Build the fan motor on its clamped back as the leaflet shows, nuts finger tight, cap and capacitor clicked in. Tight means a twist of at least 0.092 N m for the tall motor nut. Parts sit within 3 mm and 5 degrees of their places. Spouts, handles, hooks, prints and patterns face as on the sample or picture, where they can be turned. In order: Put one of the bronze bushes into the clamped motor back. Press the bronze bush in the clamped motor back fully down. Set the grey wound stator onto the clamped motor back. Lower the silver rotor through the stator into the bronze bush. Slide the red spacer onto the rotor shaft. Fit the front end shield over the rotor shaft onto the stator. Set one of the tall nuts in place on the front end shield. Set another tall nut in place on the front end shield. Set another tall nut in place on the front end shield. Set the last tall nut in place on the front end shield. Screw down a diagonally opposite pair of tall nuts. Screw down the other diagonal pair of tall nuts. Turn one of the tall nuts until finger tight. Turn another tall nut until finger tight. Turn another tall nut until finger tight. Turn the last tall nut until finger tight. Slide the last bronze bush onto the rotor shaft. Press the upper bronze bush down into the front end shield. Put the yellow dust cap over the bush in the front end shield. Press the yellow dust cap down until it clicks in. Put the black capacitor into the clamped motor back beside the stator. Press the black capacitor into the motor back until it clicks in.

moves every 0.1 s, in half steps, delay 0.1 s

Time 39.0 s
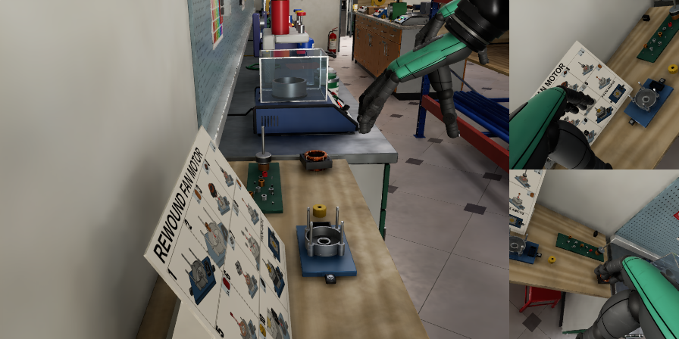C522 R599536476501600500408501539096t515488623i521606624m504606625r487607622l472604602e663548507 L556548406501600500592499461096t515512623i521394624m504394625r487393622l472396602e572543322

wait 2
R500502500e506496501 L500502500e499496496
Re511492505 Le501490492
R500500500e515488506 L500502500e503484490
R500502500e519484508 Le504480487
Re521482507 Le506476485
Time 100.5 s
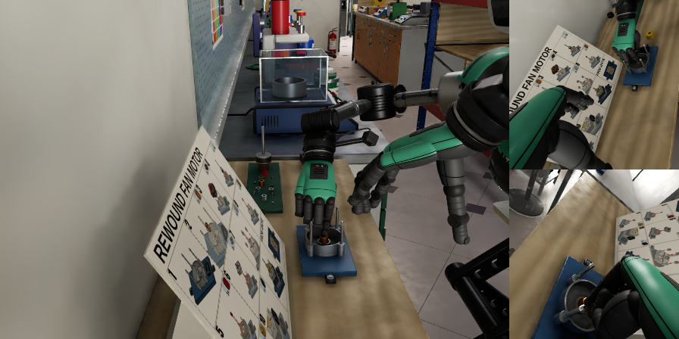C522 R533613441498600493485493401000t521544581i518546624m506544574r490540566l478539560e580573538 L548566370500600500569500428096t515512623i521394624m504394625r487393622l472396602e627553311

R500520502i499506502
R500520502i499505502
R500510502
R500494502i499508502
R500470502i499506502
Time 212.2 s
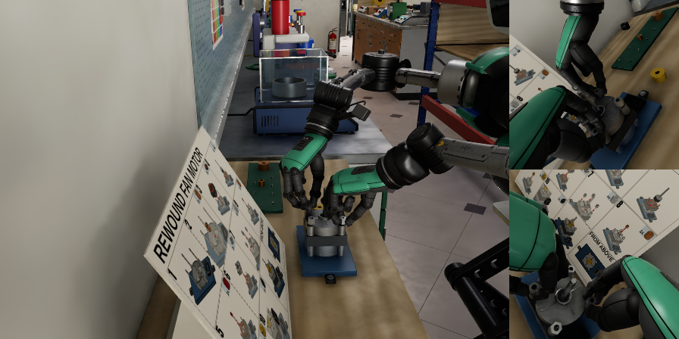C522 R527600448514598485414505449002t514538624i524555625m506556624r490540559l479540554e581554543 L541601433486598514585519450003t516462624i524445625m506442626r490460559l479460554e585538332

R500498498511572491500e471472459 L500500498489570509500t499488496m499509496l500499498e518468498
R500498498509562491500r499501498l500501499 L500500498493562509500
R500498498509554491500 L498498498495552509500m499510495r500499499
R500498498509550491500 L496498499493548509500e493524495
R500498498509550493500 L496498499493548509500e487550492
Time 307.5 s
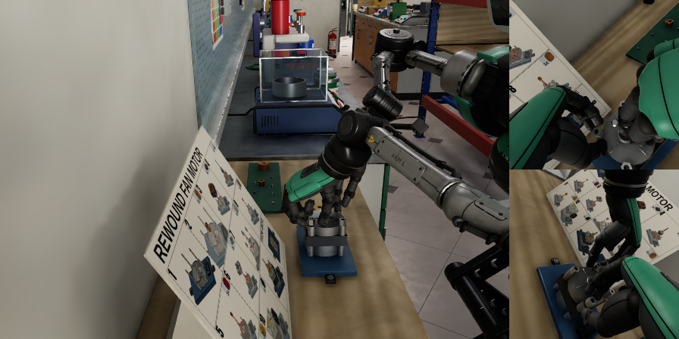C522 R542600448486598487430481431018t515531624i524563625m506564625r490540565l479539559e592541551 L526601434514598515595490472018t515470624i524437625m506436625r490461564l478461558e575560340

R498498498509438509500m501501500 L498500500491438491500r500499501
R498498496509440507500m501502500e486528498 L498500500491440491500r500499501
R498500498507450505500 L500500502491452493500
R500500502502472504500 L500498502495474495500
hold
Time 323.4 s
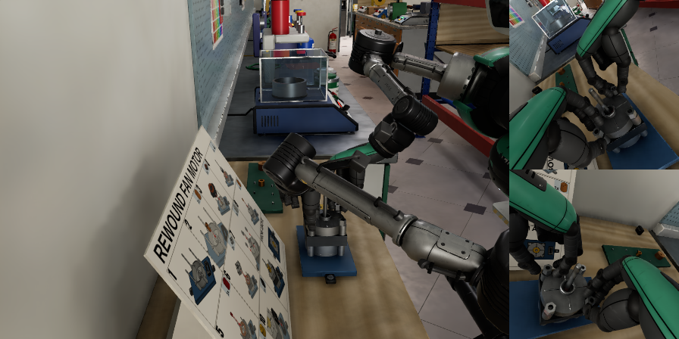C522 R542601448486598485414496551008t515536625i524558626m505559625r490543556l478541551e571539523 L526602433515598515500515401017t515469624i524437625m506437625r490459562l478461557e572572346

R502498502516402514500m501507500l500499503 L504498501486402486500r500500502
R500500502514404514500t500496500i500503500m501503501r500498507l501498506 L502498502488404485500m500501500r500500502l500500502e517460472
R501500504514406514500r500499505 L500498502488406485500r500500502
R501500504514408512500m500498500r500500504l500500503 L500498502486406486500
R498500502513414510500r500500502l500500502e548500544 L500500502488414487500e485486512
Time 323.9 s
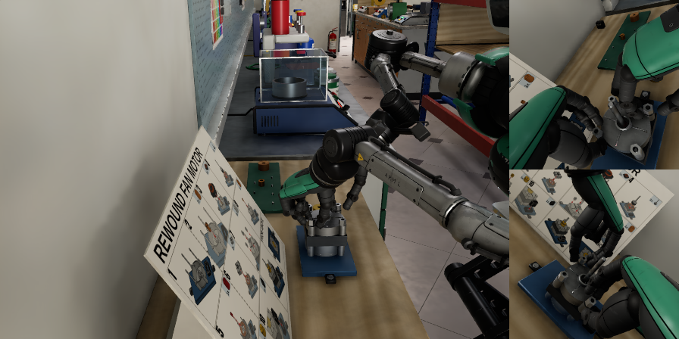C522 R542601448486598486406482472019t515530624i524564626m506565626r490540562l479539556e585541545 L526602434514598515572500431018t515470624i524437625m506437625r490459565l478461559e578564336

R498500502511422511500r500500502l500500502 L498498502489422489500r500501501l501500500e474480532
R498500502509428509500r500500502 L498498500489426489500
R498498502509432509500r500500502 L498498502489432489500
R498498498509436509500l500500501 L500500502491436489500
R497498494509440509500m501503501e490524497 L500500500491438491500
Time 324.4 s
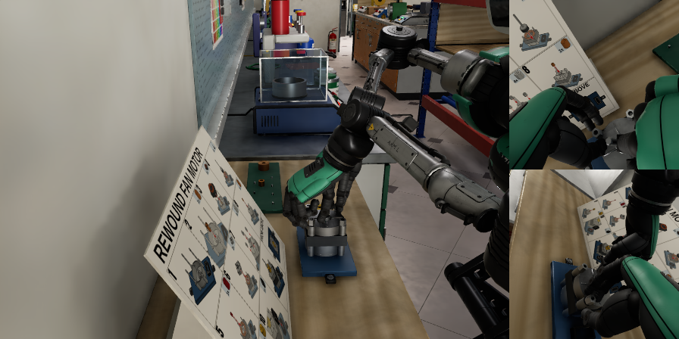C522 R542600449485598486454481413017t515530624i524563626m506561625r490540566l479539559e593540551 L526601434514598514599486502017t515469624i524437625m506437625r490460566l479461560e572559344

R498500496507448505500 L500500498491450493500
R500500500504470503500 L498500500495474495500
hold
hold
L502500500500500500500
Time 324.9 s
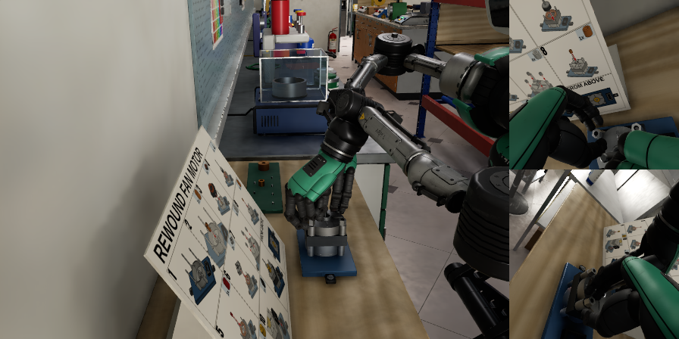C522 R541600448485598486482484403019t515530624i524563626m506564625r490540566l478539560e591544551 L525601434514598514593482531017t515469624i524437625m506437625r490460566l479461560e567558353

L502500500
hold
Rt500505500i500494500m500495500 Lt500497500i500503500m500505500
Lt500496500i500504500
Rt500505500i500494500m500494500 Lm500505500
R500500500500502498500t500505500i500493500m500494500 L500500500500502500500t500496500i500504500m500501499
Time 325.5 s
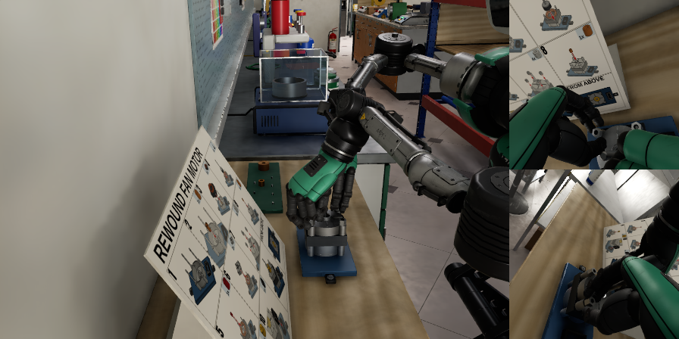C522 R541600448485598486482484403010t515534624i524558626m506560626r490540566l478539560e591544551 L526601434514598514593482531012t515467624i524440625m506440626r490460566l479461560e567558353

Rt500504500i500493500m500499500 L500500500t500497500i500504500m500500499
Rt500501500i499496499m500498499 Lt500497500i500504500
R500500502498504500500t501506498m500496498r500500499l501500499 L500498500500504500500t500502500i500505500
R500500500498512500500t501509496i498496497m499493497r500500497l501500497 L500498500500510502500t500502500i500505500
R500500500498524498500 L502500500502524504500i500505500e511496476
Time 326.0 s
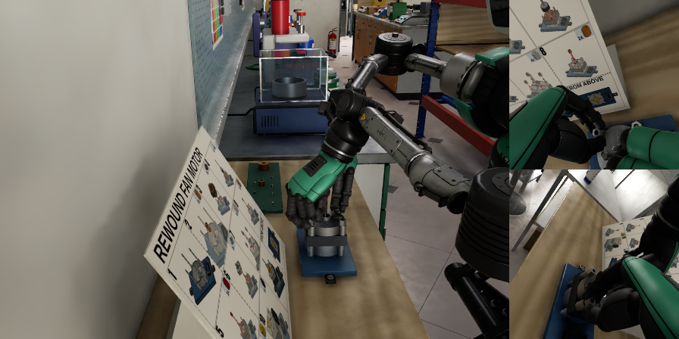C522 R541600448486598486479483404005t515537624i524555626m507558626r490540566l479539559e591544551 L526601434515598514594482528008t515466624i524445626m506440625r490460566l479461560e567558352

R502500500495542495500t501509497i499493498r500500497 L502500500507544507500t500496499i499501499
R502498500491558491500r500500497l500500498 L502500498509558509500t501491498i499502498m500503499r500499498l500500498
R502498500489564491500t501509498m500495498l500500498e503514506 L504500498509564509500t501487496i498504497m500505498r500500497e521510471
R502498500489572489500t502511497m500494497r500500497l501501498 L502498498511570511500t501487496i498507497m500506498l501500497
R502498498487580490500t503512496i498493497m500493497r500500497l501501498 L500498498514578512500t500489496r500500497
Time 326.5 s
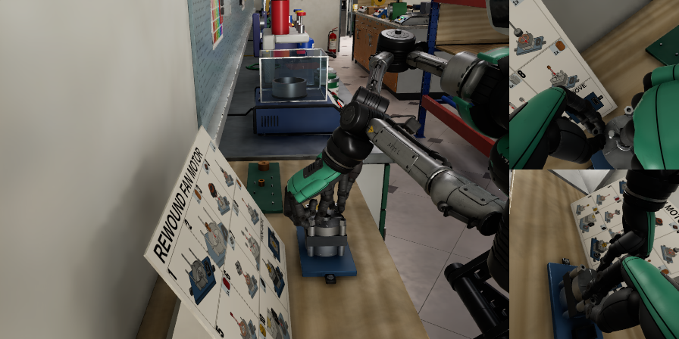C522 R542601448486598486438481424002t514538624i525554626m506556625r490540561l479540555e593542552 L526602434515598513598488482004t516463624i524445625m506441625r490460564l479461558e572559343

R501498496487584490500t503512496i497492497m500492497l500501498 L501498496514584512500r500500497l501500498
R501498496485590490500r500501497l500500498e450496456 L499498496514590512500r500500497l500500498
R501498496484594488500m500493497l500500498 L499498496516594514500t500490497r500500497l500500498
R499498496484596488500l500501498e433492420 L499498496516594514500
R502498498486596486500 L498500496516596514500m499506497r500499497l500499498
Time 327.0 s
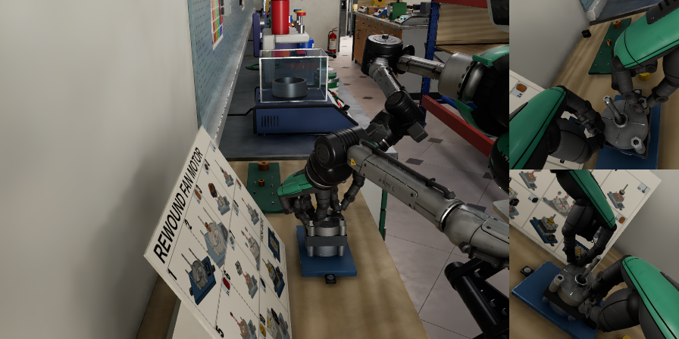C522 R542601448486598485401485497002t514538624i524554626m506555625r491541557l479540552e582544542 L526602434515598514554504416003t516462623i523445625m507441625r490460560l479460555e578564336

R502498498486600484500r499501499e442500411 L496500499516600514500
R501498496484606484500e452488405 L496498501516606516500
R502498498488580487500e471482429 L498498500514582512500t499491497r499499498l500499498
R502498498495538495500 L498498500509540505500
hold
